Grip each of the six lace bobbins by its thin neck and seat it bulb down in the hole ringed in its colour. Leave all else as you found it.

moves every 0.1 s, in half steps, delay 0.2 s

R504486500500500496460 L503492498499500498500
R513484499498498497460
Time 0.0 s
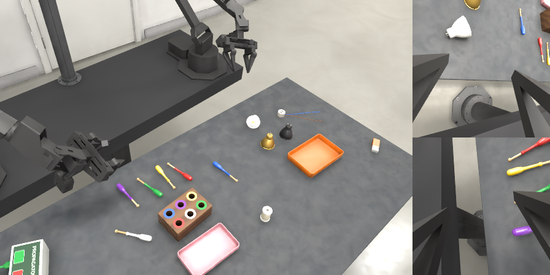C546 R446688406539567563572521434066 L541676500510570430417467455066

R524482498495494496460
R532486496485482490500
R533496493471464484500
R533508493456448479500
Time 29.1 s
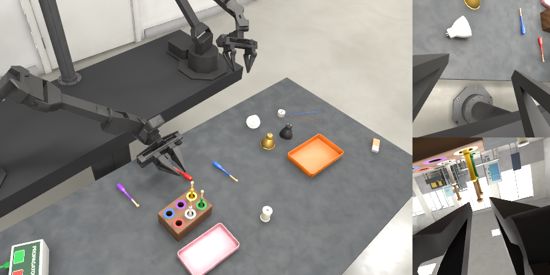C546 R495688403575519436565496576020 L541676500510571430417467455066

R457494563570480543500
R465496564568482540500
R474500560568482535500
R480520550564486535500
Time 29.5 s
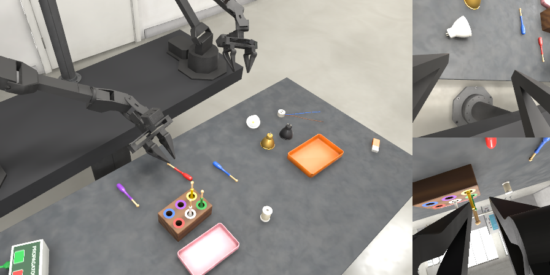C546 R487692413569560459559488580020 L541676500510571430417467455066

R489536541558488534500
R501538530549492525500
R510538522540496519500
R513536515527498512500
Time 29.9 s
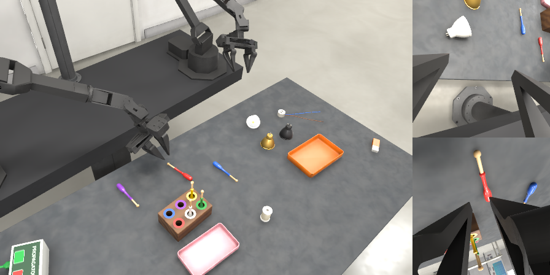C546 R483701420554583485556478580020 L541676500510571430417467455066

R516522512
R517504509
hold
hold
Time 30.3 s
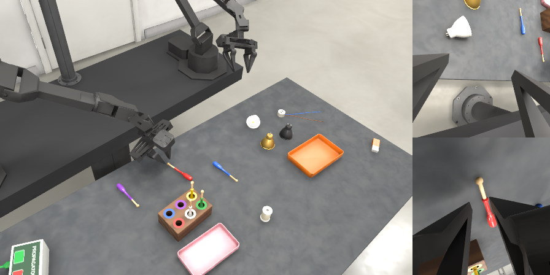C546 R483709421547588494557474578020 L541676500510571430417467455066

R515480506503500494500
R515482506503500494493
R519490505
R524500505503498494500
R528508505
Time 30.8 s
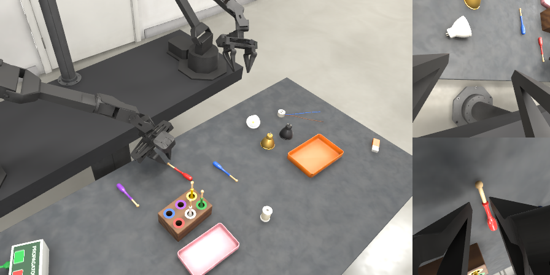C546 R483709421547588495557474578013 L541676500510571430417467455066

R531512501
R530506499
R525500500
R522490502
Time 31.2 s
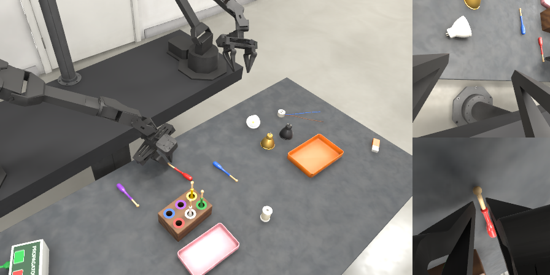C546 R485714422548588496556473578013 L541676500510571430417467455066

hold
hold
hold
R514486501502500495487
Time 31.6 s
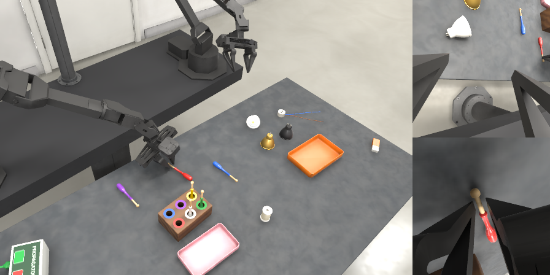C546 R487715422548588496556473578013 L541676500510571430417467455066

hold
R514486501
hold
hold
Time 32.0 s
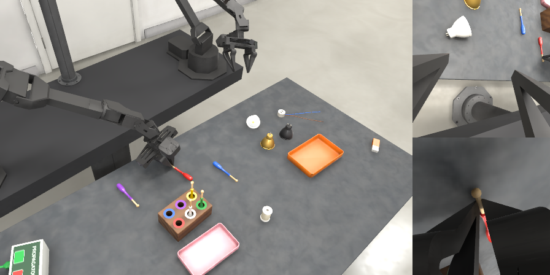C546 R487715422548588496556473578004 L541676500510571430417467455066

hold
R513456499505502493500
R512426498511506491500
R509394488526516492500
R505364476542530493500
R505354460556542494500
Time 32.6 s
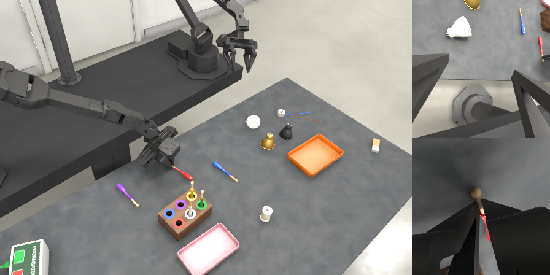C546 R487714422547588497557471577004 L541676500510571430417467455066

R505364447566550495500
R503378441573554496500
R505390440575554495500
R508398436577554494500
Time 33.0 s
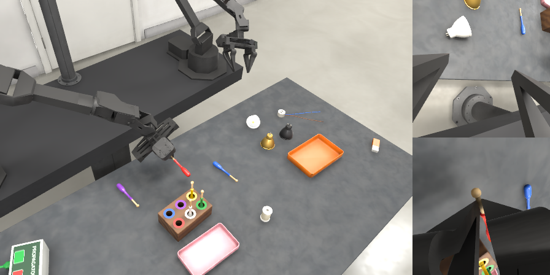C546 R487698416548587512572453551004 L541676500510571430417467455066

R511406434577554494500
R512412431577554494500
R511418430575554495500
R509424431575554495500
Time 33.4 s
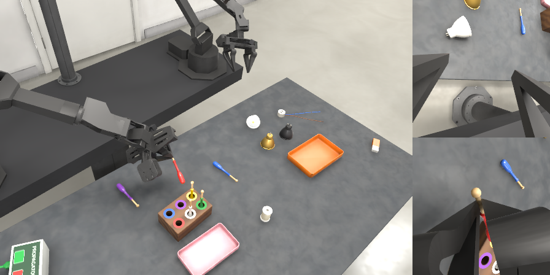C546 R487689406554579531582443505004 L541676500510571430417467455066

R511432430576554496500
R512448424577554498500
R515462416578556500500
R516474411573554500500
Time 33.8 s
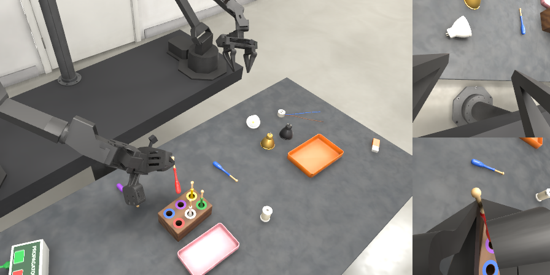C546 R489683394564565542577452457004 L541676500510571430417467455066

R520484409569552500500
R522484412562544500500
R523480418553538496500
R521486431541530495500
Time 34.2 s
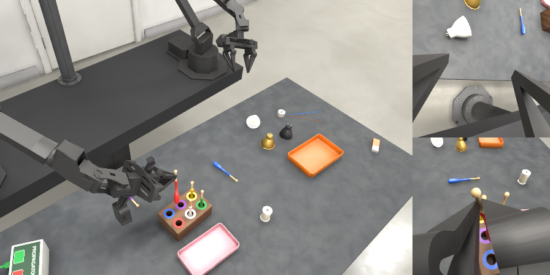C546 R492680380576548544559477423004 L541676500510571430417467455066

R519494444531522494500
R514502464
R510504481
R507496492
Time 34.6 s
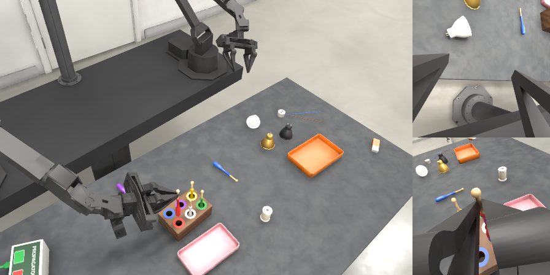C546 R494682369583539540545496411004 L541676500510571430417467455066

R507488496502502495500
hold
hold
R503490498501500497500
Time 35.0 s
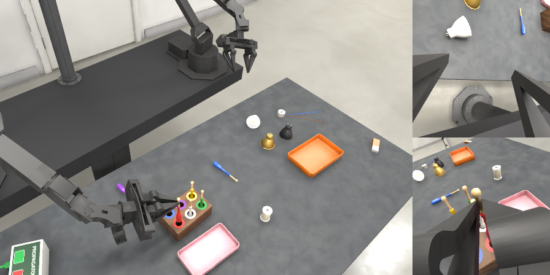C546 R494685368584538540544498410004 L541676500510571430417467455066

R503494498502500499500
R502508499
R499518498502500499500
R499524498
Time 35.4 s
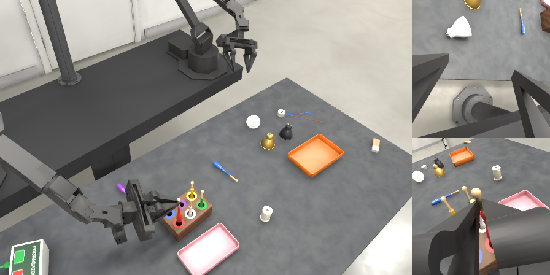C546 R494685368584538540543499410004 L541676500510571430417467455066

R499528498
R499530498502500499500
R501528497
R502524499
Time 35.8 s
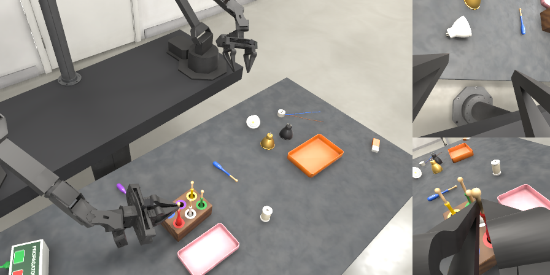C546 R494691368583538540544499410004 L541676500510571430417467455066

R502518499
R502508499
hold
hold
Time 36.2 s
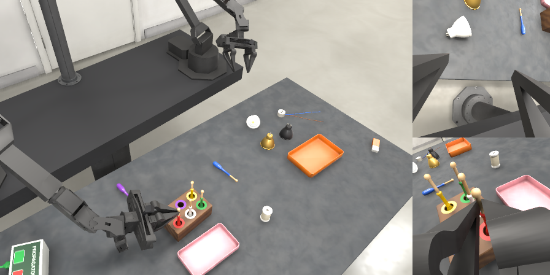C546 R494696368583538540544499410004 L541676500510571430417467455066

R500496500502498499516
hold
hold
hold
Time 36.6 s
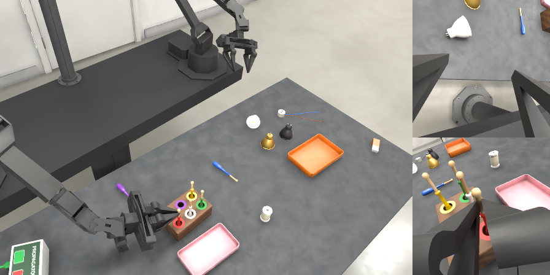C546 R494697368583538541544500410020 L541676500510571430417467455066

R502476495500500496500
R494456490496500493500
R481442487491496492500
R466432492483490491500
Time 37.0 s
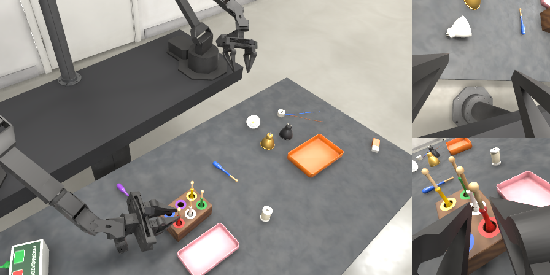C546 R494697368583539541544500410020 L541676500510571430417467455066

R452430500472476491500
R440450511455458493500
R437466519441444494500
R443474525432436493500
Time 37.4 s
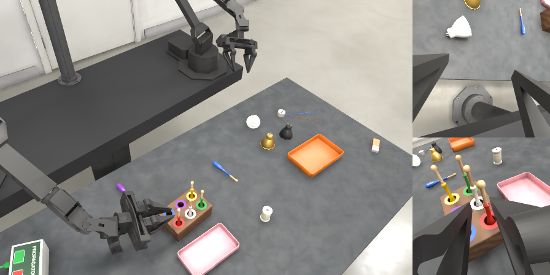C546 R488694367580542544551492414020 L541676500510571430417467455066

R450476526429432492500
R456478527429432492500
R464478525429430492500
R470476524428432490500
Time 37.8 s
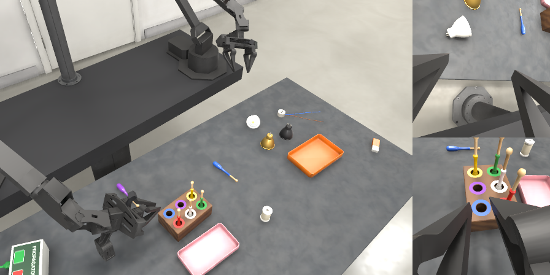C546 R477696371563559551576467444020 L541676500510571430417467455066

R471480521426432491500
R467484519427432493500
R468488520427432493500
R467490523429432492500
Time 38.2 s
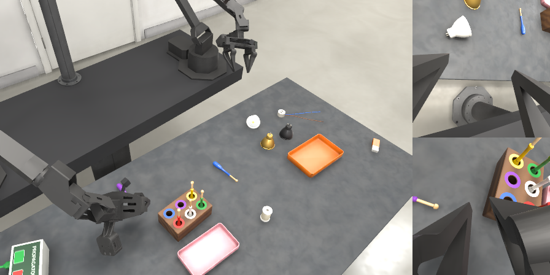C546 R470700375543577546589455492020 L541676500510571430417467455066

R467494528431434491500
R471498530433438492500
R477506529441444494500
R481520524451452495500
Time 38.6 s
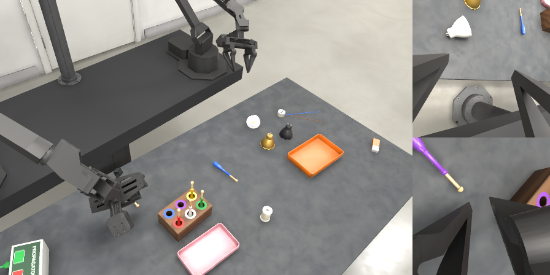C546 R463703379530591528582461541020 L541676500510571430417467455066

R489524518466464496500
R499520510479478496500
R503514505
hold
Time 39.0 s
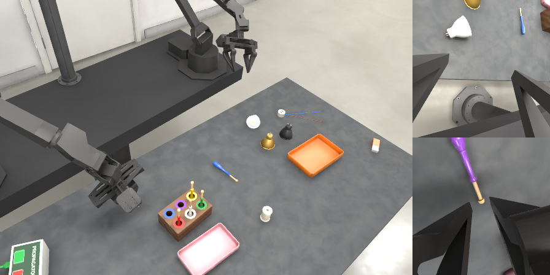C546 R460709383525596511568474569020 L541676500510571430417467455066

hold
hold
hold
R511502503498498497493
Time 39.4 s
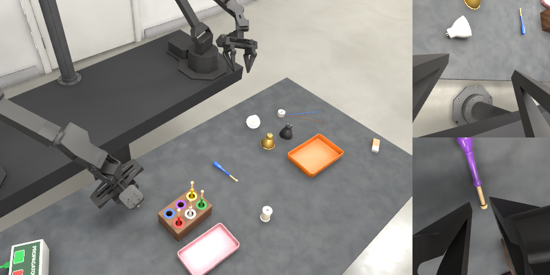C546 R460711384525596509566476571020 L541676500510571430417467455066

R518508504500498496500
R522516506
R525516507501500493500
R525512507
R522504506
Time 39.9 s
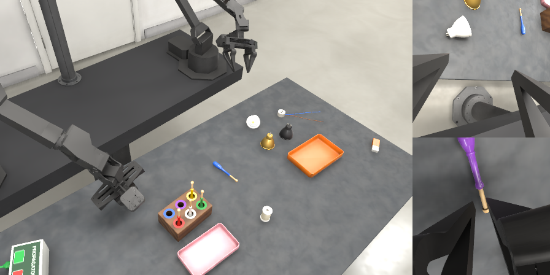C546 R460714384525596510566476572013 L541676500510571430417467455066

hold
hold
R515492503500500496487
hold
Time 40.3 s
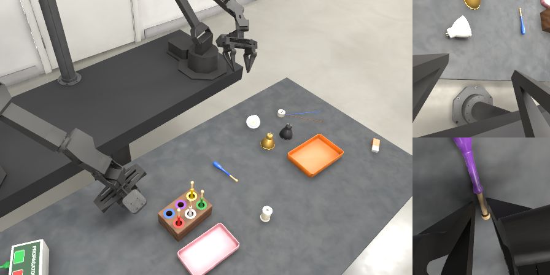C546 R461716384526596510566475571013 L541676500510571430417467455066

hold
hold
R513492502500498496500
hold
hold
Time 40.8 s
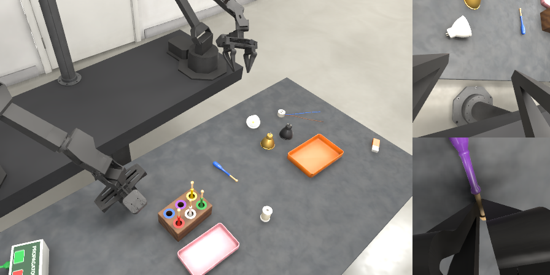C546 R462716385526596510566475571004 L541676500510571430417467455066

R516464500497500490500
R521436497492502486500
R532410496478506478500
R543388494466510469500
R549386498455510461500
R552390503450508459500
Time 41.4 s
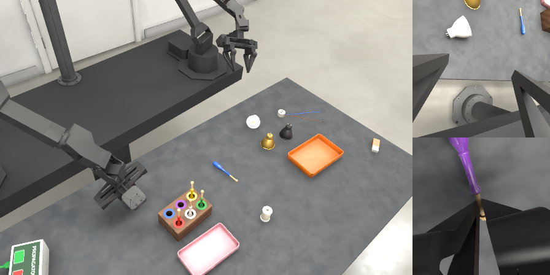C546 R464710383531595500568477569004 L541676500510571430417467455066

R552398503447506459500
R554404502445506460500
R557408500441508457500
R558410497439510456500
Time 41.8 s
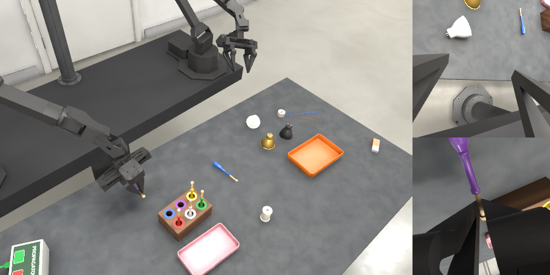C546 R471699384547584473570483569004 L541676500510571430417467455066

R564408499433512455500
R564410499431512454500
R564404499427514452500
R566398499427516447500
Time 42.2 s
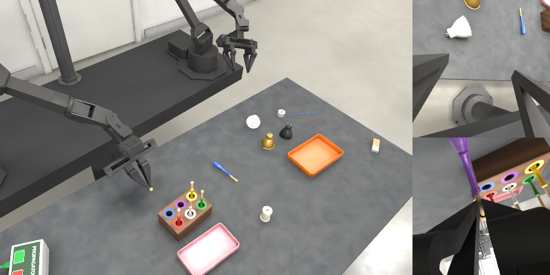C546 R478688383559558444573490567004 L541676500510571430417467455066

R566400499428518449500
R567406501433518450500
R565424502441518455500
R561446502449516462500
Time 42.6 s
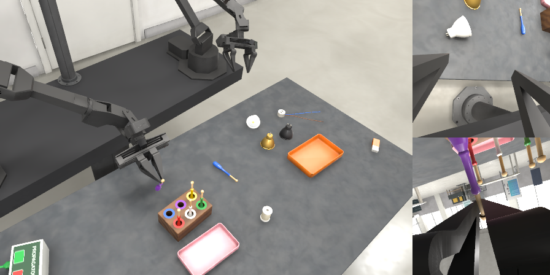C546 R488676383562517424578496563004 L541676500510571430417467455066

R547478501459512468500
R532500500469508474500
R520508498
R511504499
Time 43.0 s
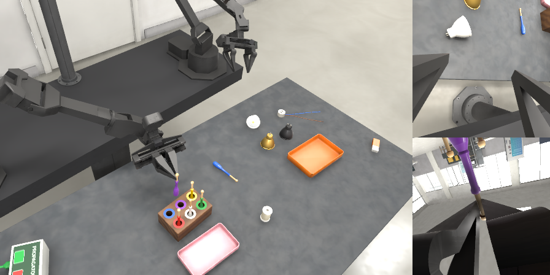C546 R496674384557487419581497558004 L541676500510571430417467455066

R506492499
hold
hold
hold
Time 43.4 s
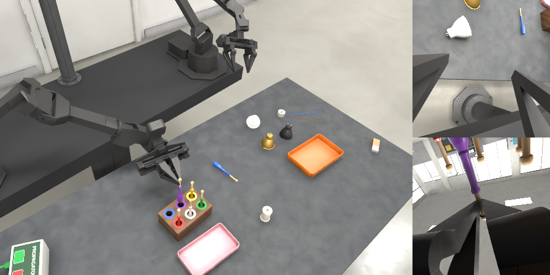C546 R497678383556483419582497557004 L541676500510571430417467455066

R504482500498500492500
R505488502
R506498499
R505506497
R505514497
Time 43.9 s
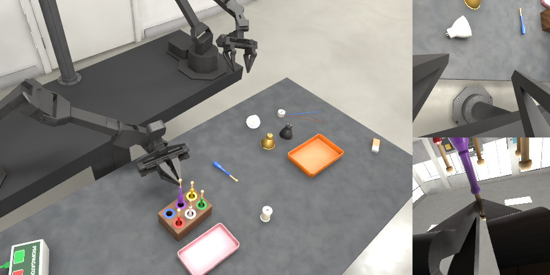C546 R497679383556482419582497558004 L541676500510571430417467455066

R505518497
R506518499
R504516500
R504510500
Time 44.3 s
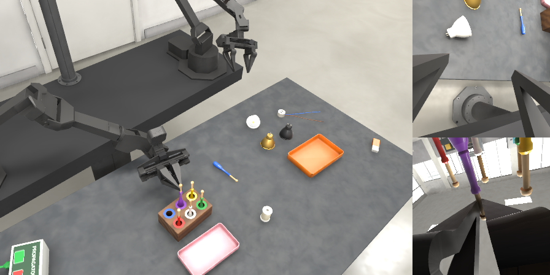C546 R497685383556482419582497558004 L541676500510571430417467455066

R504504500
hold
R504486500
hold
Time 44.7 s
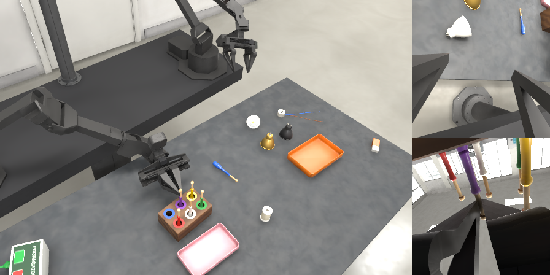C546 R498689383556482419582497558004 L541676500510571430417467455066

hold
R503484501500500496516
hold
hold
hold
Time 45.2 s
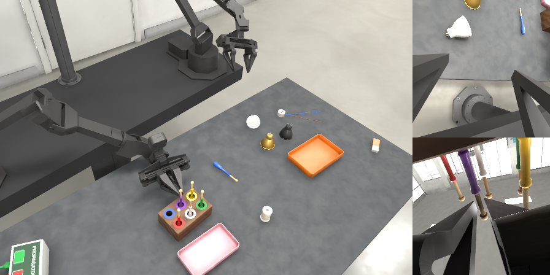C546 R498690383556481419582497558020 L541676500510571430417467455066

R498476505501500493500 L505492488497500499460
R493462516502500492500 L506488474498502497460
R486444524505500493500 L508484445497514490460
R480422530509496500500 L508484413494532481500
R478386517522492506500 L506490389493550472500
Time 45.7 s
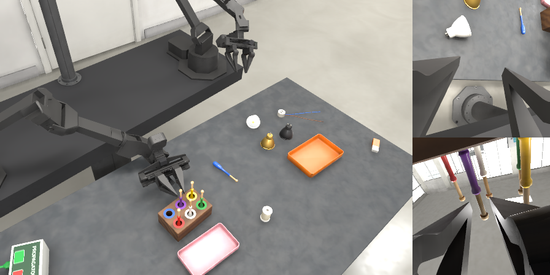C546 R497690384556481419582497557020 L541677498509571430417467455026

R475358489538488518500 L501496380492562465500
R472358454551484529500 L498502382493568463500
R467376420562480536500 L496506387492572461500
R460406396566480541540 L495508393492574461500
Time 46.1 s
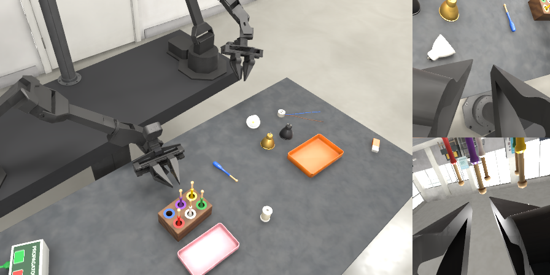C546 R493679386560497420580499560020 L541677482499569428403481483020

R454434386566482541540 L492508397492576461500
R455450392564482535540 L490508400492578461500
R462456404561484527513 L489508403492580461500
R468464415557486523500 L494508407491580459500
